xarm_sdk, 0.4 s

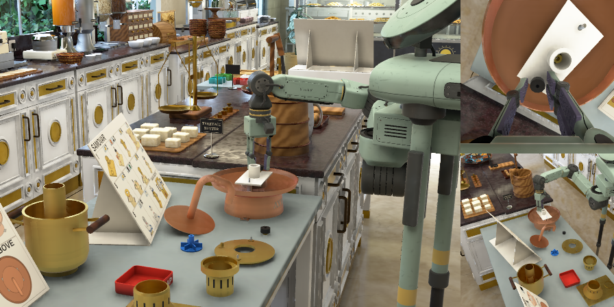R 653 -111 123, 0 0 -100, 63 78 0, 35. Base. Camera -338 1616 668, 52 -82 -25, -84 -54 0
arm.set_servo_cartesian([653.5, -111.2, 122.8, -179.9, -0.1, 141.1])
arm.set_gripper_position(245)
base.move(0.0, 0.0, 0.0)

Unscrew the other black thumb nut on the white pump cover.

arm.set_servo_cartesian([653.0, -111.0, 122.8, -179.8, 0.0, 86.2])
